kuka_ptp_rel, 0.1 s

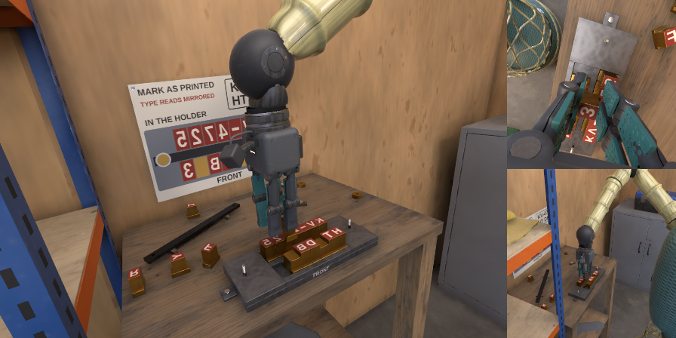R joints 129 15 58 121 -64 -57 -5, 532 79 108, 0 0 -100, 100 4 0, 23. Torso joints 597. Base. Camera 210 240 316, 88 -36 -32, -41 -91 -11

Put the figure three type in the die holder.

PTP_REL {A1 -0.15, A2 -0.93, A3 0.20, A4 -0.02, A5 0.07, A6 0.41, A7 0.54}
GRIP(0.5)
